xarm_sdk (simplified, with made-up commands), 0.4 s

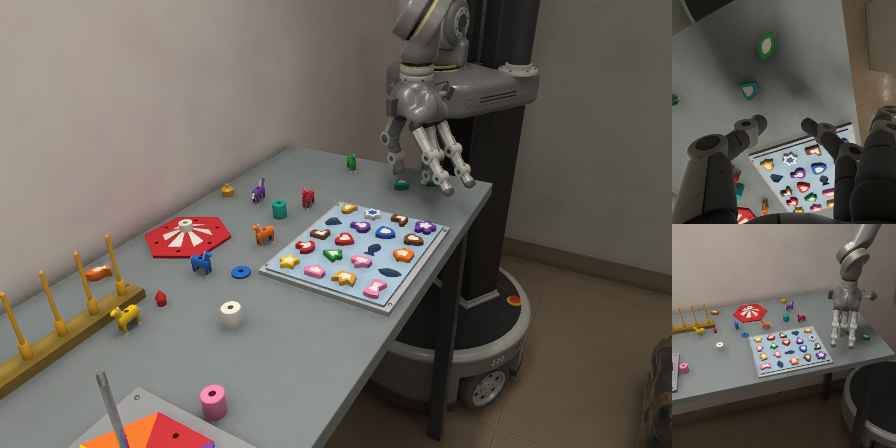R 337 287 871, 1 0 -100, -13 99 0, 46, tips 0 -35 176, 30 121 160, 0 34 179, -30 124 157. Base. Camera 910 1042 1278, -41 -77 -49, -88 48 -2
arm.set_servo_cartesian([337.1, 287.3, 871.1, 179.9, 0.5, -172.7])
arm.set_gripper_position(258)
arm.move_thumb(0.0, -35.4, 176.3)
arm.move_index(30.3, 120.9, 160.4)
arm.move_middle(0.0, 34.2, 178.5)
arm.move_ring(-30.3, 124.5, 157.2)
base.move(0.0, 0.0, 0.0)

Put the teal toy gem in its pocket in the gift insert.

arm.set_servo_cartesian([312.8, 229.2, 853.0, 180.3, -0.1, -150.7])
arm.move_thumb(0.0, -34.7, 176.2)
arm.move_index(30.3, 125.7, 156.3)
arm.move_middle(0.0, 33.4, 178.5)
arm.move_ring(-30.3, 124.4, 157.4)
